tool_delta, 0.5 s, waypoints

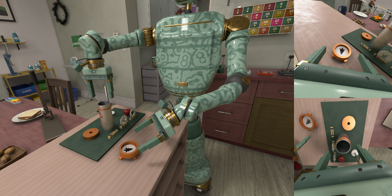R -209 199 553, 0 100 0, -96 0 27, 82. L -46 319 403, -88 42 -20, -22 0 98, 102. Base. Camera 379, -2 38 93, 100 6 0

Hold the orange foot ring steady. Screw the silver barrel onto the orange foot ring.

R498500540 L486500551 B500500500
